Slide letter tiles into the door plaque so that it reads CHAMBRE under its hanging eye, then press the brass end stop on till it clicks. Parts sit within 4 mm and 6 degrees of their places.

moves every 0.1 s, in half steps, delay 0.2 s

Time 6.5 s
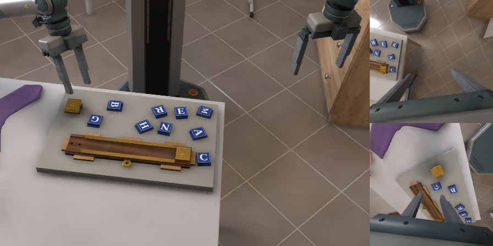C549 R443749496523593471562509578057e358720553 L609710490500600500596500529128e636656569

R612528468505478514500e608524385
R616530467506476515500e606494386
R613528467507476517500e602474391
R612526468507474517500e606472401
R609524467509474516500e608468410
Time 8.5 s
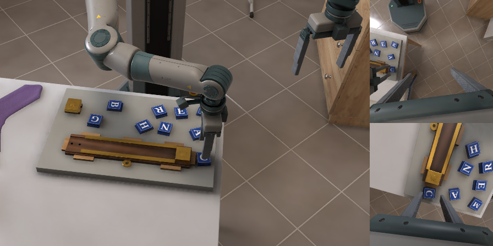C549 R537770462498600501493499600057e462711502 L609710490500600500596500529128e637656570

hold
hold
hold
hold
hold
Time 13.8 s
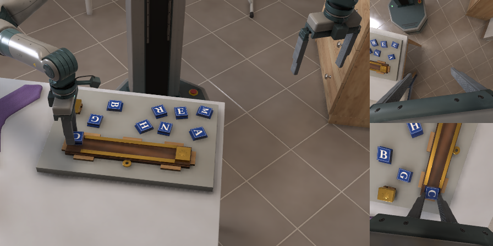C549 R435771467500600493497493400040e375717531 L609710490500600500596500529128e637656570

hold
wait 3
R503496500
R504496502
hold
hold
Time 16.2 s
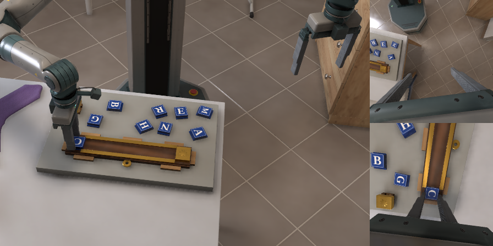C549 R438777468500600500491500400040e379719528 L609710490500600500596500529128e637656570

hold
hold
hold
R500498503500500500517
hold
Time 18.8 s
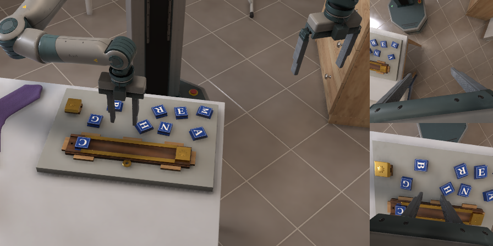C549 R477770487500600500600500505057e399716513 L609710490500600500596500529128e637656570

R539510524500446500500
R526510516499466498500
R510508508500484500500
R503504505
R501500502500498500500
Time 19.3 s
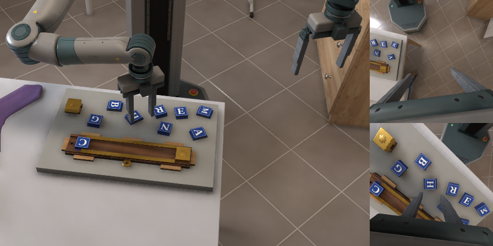C549 R487772492500600500587500550057e405717511 L609710490500600500596500529128e637656570

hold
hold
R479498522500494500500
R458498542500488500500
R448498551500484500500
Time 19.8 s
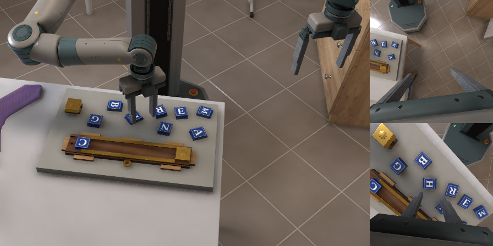C549 R487772493500600500586500552057e406717511 L609710490500600500596500529128e637656570

R453500548500486500500
R470514531
R486530515502496499500
R496536505
R500530503
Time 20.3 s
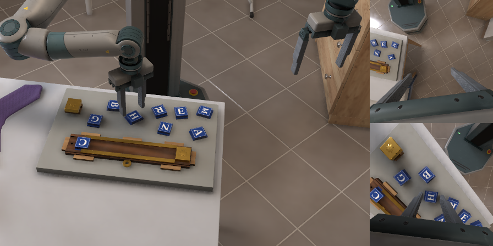C549 R478774501500600499580500559057e396717515 L609710490500600500596500529128e637656570

hold
hold
hold
hold
R501500502500500500460
R501500502500500500460
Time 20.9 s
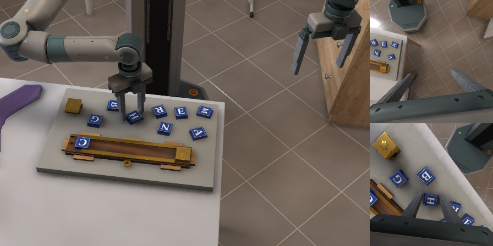C549 R478779502500600500580500560057e395720517 L609710490500600500596500529128e637656570

R500498503500500500460
R500498503500500500490
R498496501500500500490
R500482500500500500490
R497468500
R489456495498494501500
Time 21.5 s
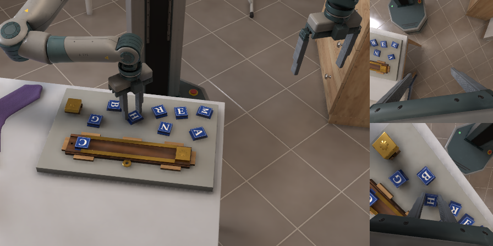C549 R478779502500600500580499560040e395720517 L609710490500600500596500529128e637656570

R476454487498488501500
R455460471498478501500
R433470457500468503500
R413482442498458504500e441458524
R398490432495450503500
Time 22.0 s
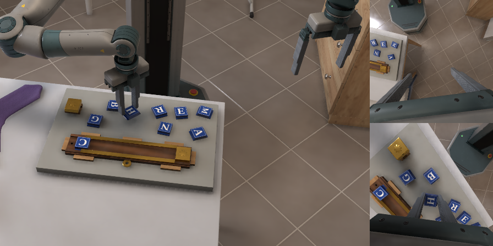C549 R474771499500600500576500565040e392715517 L609710490500600500596500529128e637656570

R392496429494446502500
R391498428494444502500
R389500426494444502500
R392502427495446503500
R402506434494452502500
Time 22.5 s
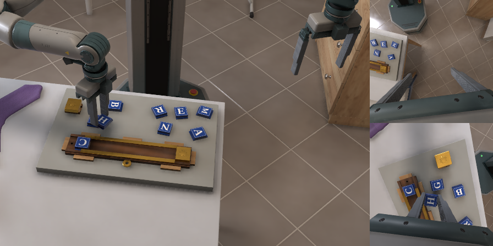C549 R450769482499600497542503590040e375706526 L609710490500600500596500529128e637656570

R420508446494458502500
R444512461494470502500
R464512476497480502500
R483510490
R493504497
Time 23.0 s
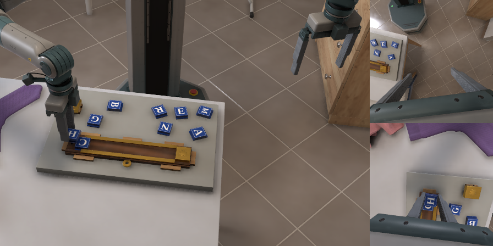C549 R432771470500600494513506599040e369703531 L609710490500600500596500529128e637656570

hold
hold
hold
R501506502
R501514502499500498500
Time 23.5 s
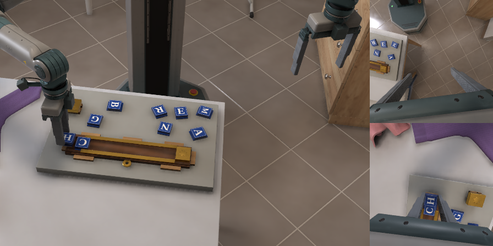C549 R430772468499600493508507599040e369704532 L609710490500600500596500529128e637656570

R502516503
R501512504
R502504506
R502502506
R502502506507500500500
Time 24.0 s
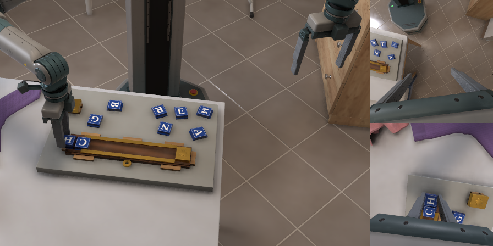C549 R430775468500600493508507599040e369705532 L609710490500600500596500529128e637656570

R504502502514500500500
R513502501514500500500
R526500499
R540498498
R551498496
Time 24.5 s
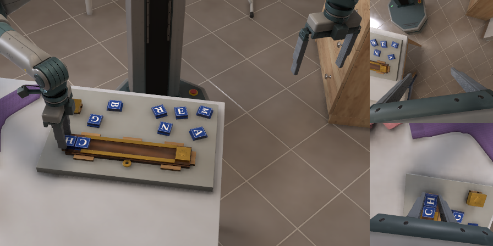C549 R431776469500600500508500600040e371705530 L609710490500600500596500529128e637656570

R547498497
R538498498e525504480
R522498499e515498487
hold
hold
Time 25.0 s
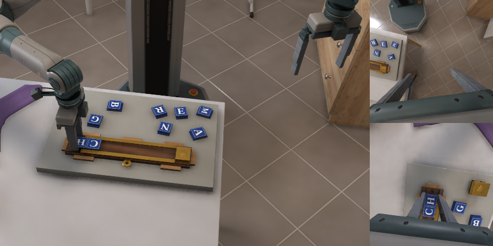C549 R441776468500600500508500600040e377707525 L609710490500600500596500529128e637656570

hold
R501498502500500500517
hold
hold
R500496503
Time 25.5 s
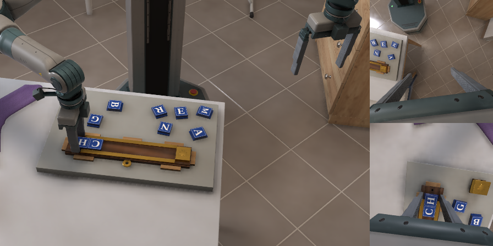C549 R441776467500600500508500600057e378707525 L609710490500600500596500529128e637656570

R500494503
R500482503
R502470503
R515466504499504498500
R532470507500510500500
R562478512500522500500
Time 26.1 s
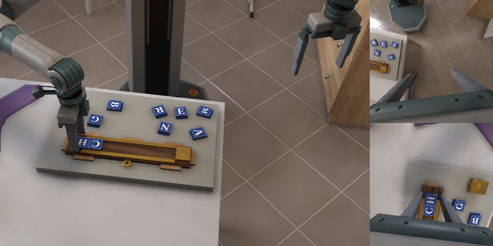C549 R441774467500600500508500600057e377706524 L609710490500600500596500529128e637656570

R591484514500532500500
R619490519500540500500
R637494524500546500500
R646496527500550500500
R650498526500552500500e616522446
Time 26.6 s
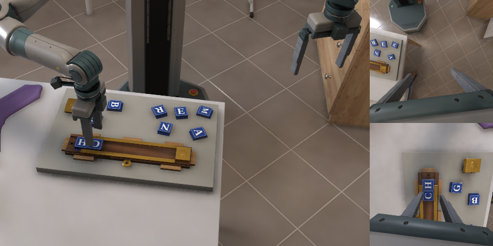C549 R456770470500600500526500596057e386707518 L609710490500600500596500529128e637656570

R649498525500554500500
R649498525500554500500
R648496526500552500500
R649496527500552500500
R649498525499552498500
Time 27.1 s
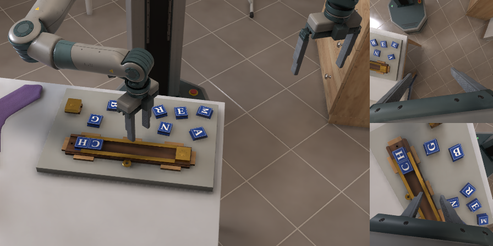C549 R493770475500600500566500575057e417714505 L609710490500600500596500529128e637656570

R647502524499552498500
R631504523499546498500e623510494
R610506521499538498500e605506500
R576510515499528498500
R547512511499518498500
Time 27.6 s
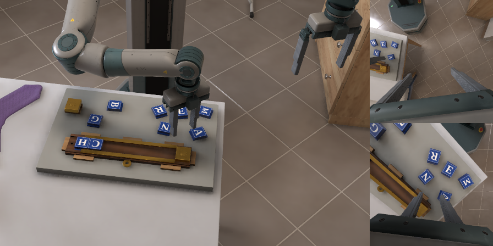C549 R525770480500600500589500545057e446716502 L609710490500600500596500529128e637656570

R522510507
hold
hold
hold
R498496501500500500500
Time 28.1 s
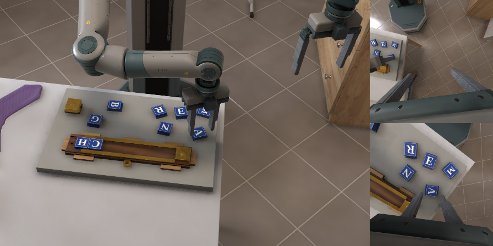C549 R534772482500600500594500535057e452718503 L609710490500600500596500529128e637656570

hold
R498506501
R497524500
R497534500
R498532501
R498522501
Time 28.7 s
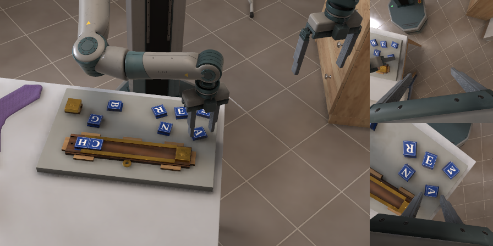C549 R534775482500600500594500535057e452718503 L609710490500600500596500529128e637656570

hold
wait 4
R497498502
R496498501
hold
R497498502
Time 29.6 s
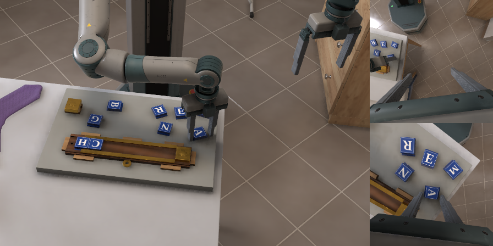C549 R533779482500600500594500535057e452721504 L609710490500600500596500529128e637656570

hold
hold
hold
R498498501500500500460
R498498501500500500460
R498498501500500500460
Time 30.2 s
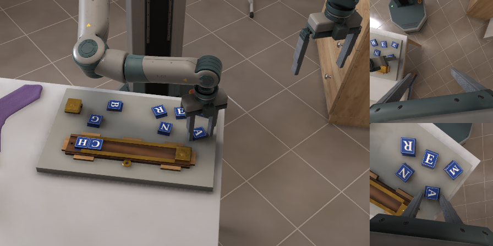C549 R533779482500600500594500535056e451721504 L609710490500600500596500529128e637656570

R498498501500500500490
R498490501500500500490
R498476501500500500490
R491460501499504498500
R477452499499512498500
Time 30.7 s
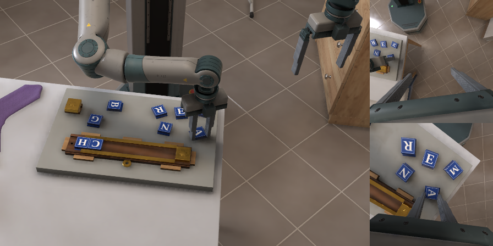C549 R533778482500600500594500535040e452721504 L609710490500600500596500529128e637656570

R452456497500526500500e460480492
R424466492502540499500e429468489
R396478488502556499500e402476496
R373488486502570496500e381494508
R360494486502578496500e370508520
